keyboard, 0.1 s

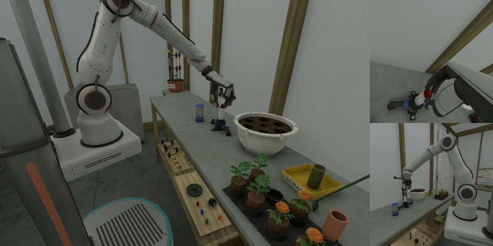R 205 297 925, 4 100 -1, 99 -4 -15, 24, tips 19 42 176, 36 86 179, 9 88 176, -15 61 80, -31 59 72. Base. Camera 455, -1 41 91, 100 2 0

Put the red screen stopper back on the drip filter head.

> r1 z2 middle -1 1 0
